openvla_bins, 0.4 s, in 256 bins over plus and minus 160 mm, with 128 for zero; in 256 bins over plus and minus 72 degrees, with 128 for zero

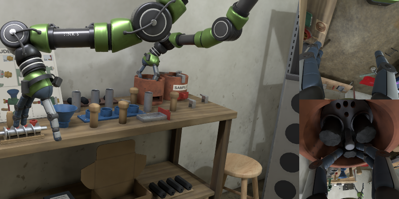R -16 -89 1646, -19 97 -13, 91 13 -39, 31, tips 0 -24 145, 12 24 146, -12 24 146. L -294 75 857, -7 96 26, 84 20 -51, 126, tips 0 75 145, 12 -74 147, -12 -74 147. Base. Camera 457, 8 -96 -26

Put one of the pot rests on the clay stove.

133 101 121 128 128 128 75 128 124 128 128 132 129 128 132 128 128 128 128 128 128 128 255 128 128 128 128 128 128 128 128 128 128 128 128
